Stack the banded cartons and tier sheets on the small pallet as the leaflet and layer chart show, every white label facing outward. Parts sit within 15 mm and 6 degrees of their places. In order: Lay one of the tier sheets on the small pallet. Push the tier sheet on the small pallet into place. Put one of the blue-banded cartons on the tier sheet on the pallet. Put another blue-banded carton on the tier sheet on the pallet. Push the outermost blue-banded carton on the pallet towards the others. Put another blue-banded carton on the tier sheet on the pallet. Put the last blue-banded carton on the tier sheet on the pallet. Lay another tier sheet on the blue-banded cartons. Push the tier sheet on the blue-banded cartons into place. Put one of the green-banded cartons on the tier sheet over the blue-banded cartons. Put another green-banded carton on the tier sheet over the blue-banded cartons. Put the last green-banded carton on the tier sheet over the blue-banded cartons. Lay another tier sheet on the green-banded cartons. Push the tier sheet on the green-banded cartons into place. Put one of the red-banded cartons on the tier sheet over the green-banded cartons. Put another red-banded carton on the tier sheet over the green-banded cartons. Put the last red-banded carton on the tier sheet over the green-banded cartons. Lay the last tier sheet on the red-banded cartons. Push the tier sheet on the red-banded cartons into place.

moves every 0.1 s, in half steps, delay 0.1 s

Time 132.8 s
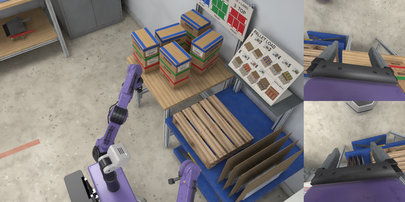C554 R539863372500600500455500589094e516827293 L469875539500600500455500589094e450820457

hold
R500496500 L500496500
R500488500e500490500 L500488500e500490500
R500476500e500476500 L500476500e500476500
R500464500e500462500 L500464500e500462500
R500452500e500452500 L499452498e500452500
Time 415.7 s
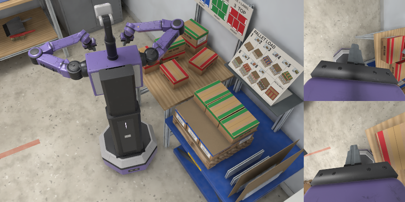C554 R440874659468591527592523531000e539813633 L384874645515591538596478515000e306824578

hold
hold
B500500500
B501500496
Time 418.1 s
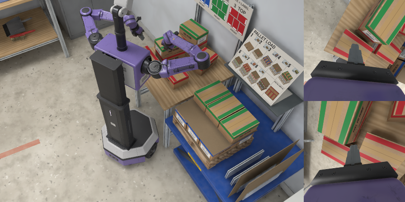C554 R529874639500591541583523449000e572814542 L483875673539591512573478435000e385824692

B513499430
B512499437
B511499445
B509499452
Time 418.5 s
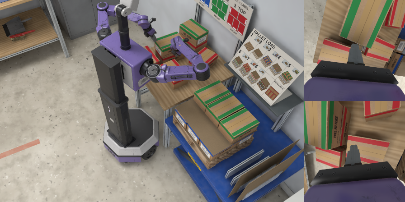C554 R544874625508591541571523434000e568814523 L506875667541591505559478423000e412824704

B507499460
B506499469
R498498501 L498500501 B505499478
L496500502 B503500487
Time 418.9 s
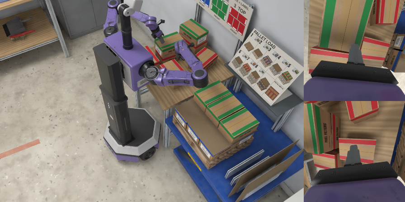C554 R551874616512591540564523427000e565814514 L517874662541591501551478417000e424824708

R499500503
hold
L498498501
hold
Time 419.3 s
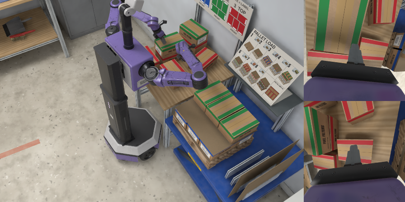C554 R552874615513591539563523426000e564813512 L519875661541591500549478416000e427824709

hold
R506500508502500499500 L506500508
R513498521503500497500 L511500521501500497500
R527498545506500493500 L523500545503500497500
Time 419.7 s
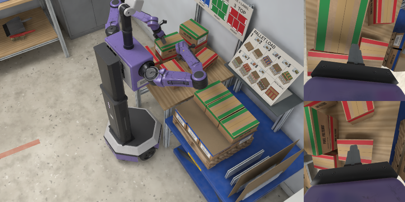C554 R553874615513591540563523426000e565813513 L520874662541591500549478416000e427824709

R543498567508498488500 L537500567504498494500
R557498591511498485500 L551498591507498491500
R568498606512498482500 L561498609507498491500
R574498614514498481500 L564496618508498488500
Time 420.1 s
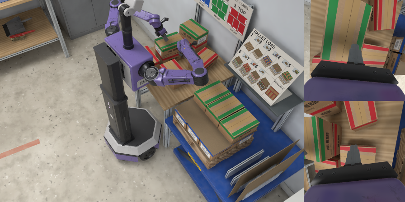C554 R560874627519588544565522427000e567812523 L526874673544590502549478416000e426825709

R575496618515498479500 L568496621508498488500
R578496619517498478500 L569496623510496487500
R576496620518498480500 L569496623510496487500
R578496619518498480500 L568496621510496487500
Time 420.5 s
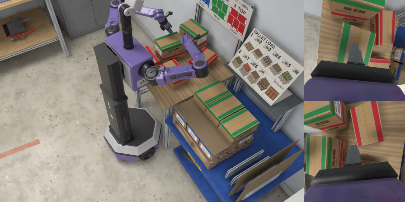C554 R572874646528582550568520429000e568813539 L537874693550587507549479415000e429826709

R578496619518496480500 L568496621510498487500e534512499
R578494619517496478500 L568498621510498487500e542516498
R576494620517498478500 L569498623510498487500e548514495
R576494620518498480500 L568496621508496488500e553514493
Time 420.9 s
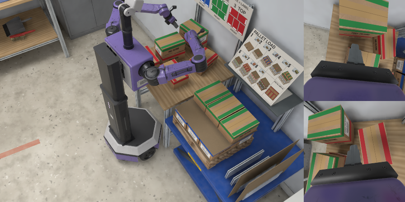C554 R585873666535574558572518433000e567817554 L549874713555583512549480415000e436828708

R574496616518498480500 L567496619509496490500
R568496606516498482500 L561496609509498490500
R560496592513498484500 L554496594509498490500
R546496570510498487500 L540496570
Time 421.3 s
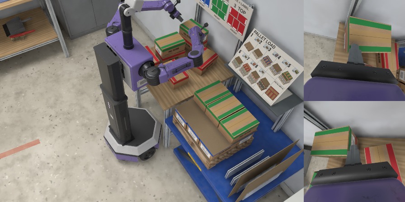C554 R597873685542565564574517435000e562824569 L560873733559579516549481415000e446829706

R530496546507498491500 L526496548506498493500
R516496524506500493500 L514498524
R508496510
hold
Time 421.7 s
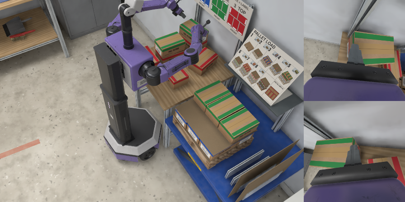C554 R602873692544560566575515436000e559827575 L564873741562577518549481415000e450830705

hold
hold
hold
R498510501 L499510503
R499524503 L499522503
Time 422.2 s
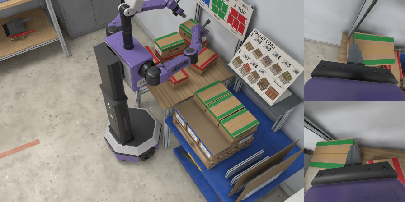C554 R603873693545559567575515436000e559827575 L564873741562576519549481415000e450830705

R498548505 L498548505
R496568506 L499566503
R495574509 L500576500
R492570508 L505570496
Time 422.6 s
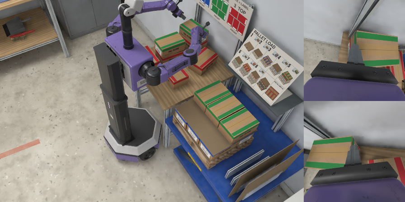C554 R602881693545560567575515436000e557832577 L564881741562576519549481415000e451834705

R494550507 L506552493
R492530508 L507530491
R488514514 L510512487
R485504517 L514504481
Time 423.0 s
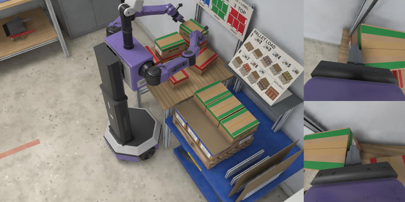C554 R601889695545559567575515436000e555836580 L565889740562576519549481415000e452837704

R485500515 L512502482
hold
R489500511 L511500485
hold
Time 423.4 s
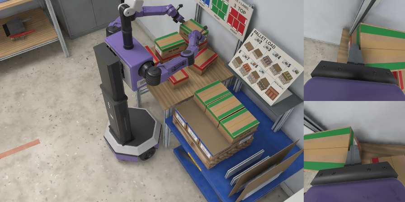C554 R600889696546560566574514435000e554836581 L566889740561576520550482415000e452837704

L509500485497504499500
hold
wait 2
R490490508 L510490487
R490476508 L510478487
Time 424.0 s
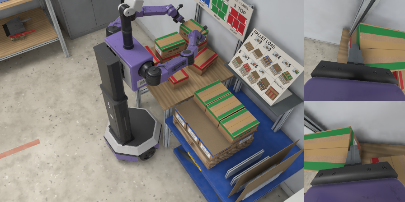C554 R600889696546560566574514435000e554836581 L566889740561576520550482415000e453837704

R490450508 L510452487
R489420509 L507422486
R485394506 L505392485
R486382504 L506380482
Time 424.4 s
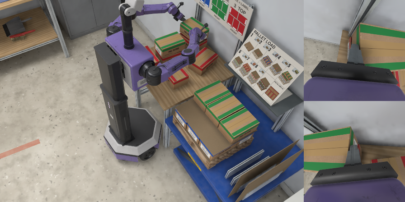C554 R601880696546560565574514434000e555831580 L566880740561577520550483415000e452833704

R491384495 L511382474
R499396481 L518394460497506497500
R508418451503498501500 L531418433496508495500
R518442423 L541442405495510493500
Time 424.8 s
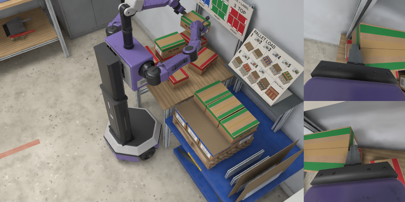C554 R602864693546560565574514434000e558822575 L567864736561577519549482415000e453825704

R528466395503500501500 L551466377493510494500e524494490
R534482380 L557480361492512492500
R537490370503500501500 L560490354492512492500
R536492368503500501500 L560492352492514492500
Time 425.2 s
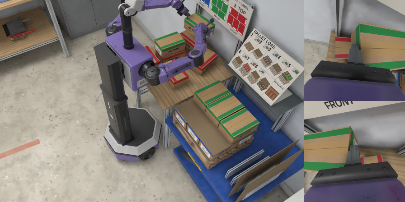C554 R608860676548560564573514433000e565818561 L574861720563576514546479414000e455824703

R536494368503500501500 L559492350492514492500
R536494368503500501500 L557492351492512492500
R534492378 L554492358492512492500
R529494393 L549492373492512492500
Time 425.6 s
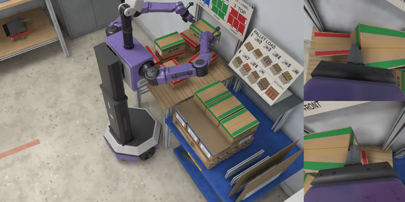C554 R616860650549560563571514431000e569817534 L584861695565575508540474412000e464824698

R519494421503498501500 L536492400
R509494449 L526492428495508493500
R499492477 L514492455
hold
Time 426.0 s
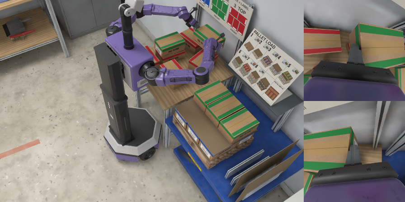C554 R621860638550560563571514431000e568818524 L588861684567574504537472411000e469824695

hold
hold
hold
B494500500
B483500500
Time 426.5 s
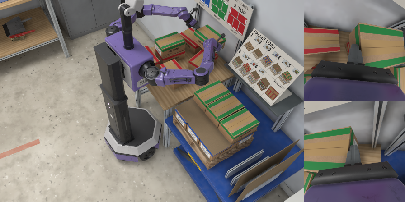C554 R621860637550560563571514431000e568817523 L588861683567574504536472411000e468824695

B470500500
B458500499
L497484482 B448500499
B440500500
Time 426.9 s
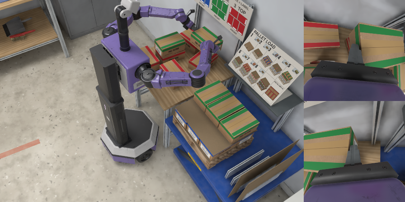C554 R610860630550560563571514431000e555817513 L578861675567574504536472411000e456824686

B434500500
B431500500
B431500499
R488490507503496501500 B433500500
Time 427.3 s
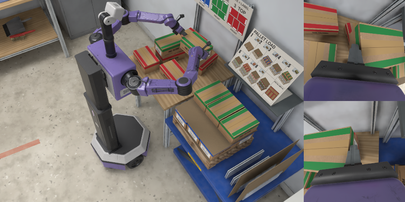C554 R588860614550560563571514431000e532817498 L556861660567574504536472411000e434824670

B437500499
B444500500
B454500500
B465500500
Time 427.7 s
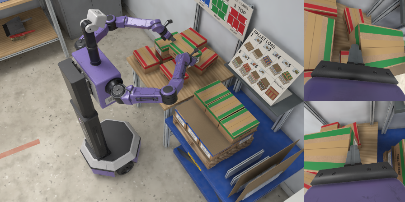C554 R568860599550560563570514430000e513817484 L536860645567574504536472411000e415824657

B478500499
B490500499
B498500499
B501500497
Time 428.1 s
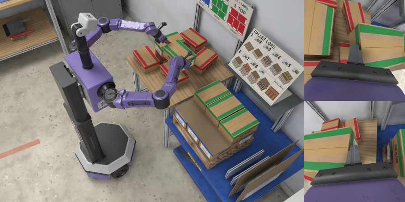C554 R561860594550560563570514430000e508817481 L529860640567574504536472411000e410824653

R489494511 B501500493
B500500490
B500500487
B500500485
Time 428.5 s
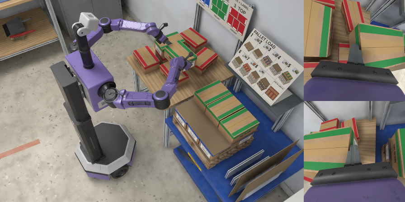C554 R563860592551560562569514429000e507817478 L532861638567574502534472410000e413824653

B500500484
B500500483
B500500483
B500500482
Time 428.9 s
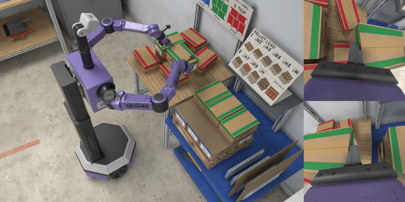C554 R566860583554560559566514426000e505817472 L537861631567574499530472409000e419824651

B500500483
B500500483
B500500485
B500500486
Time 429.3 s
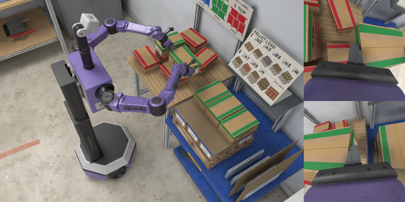C554 R568860575557560556562514423000e501817467 L541861624567574496526472408000e424824650

B500500489
B500500491
B500500494
hold
